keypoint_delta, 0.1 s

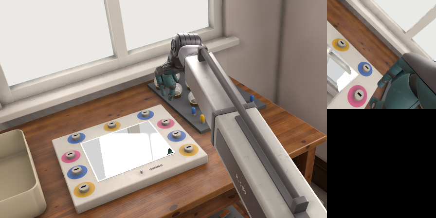R -50 623 1059, 0 100 -1, -55 0 83, 9, tips 15 26 122, 16 64 122, 6 36 86, -9 31 77, -19 32 70. Base. Camera 1566, -5 54 84, 100 10 0

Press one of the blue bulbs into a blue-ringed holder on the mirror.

R536519534493500510505500495t502518494i503483495m500498496r500499496l502499496
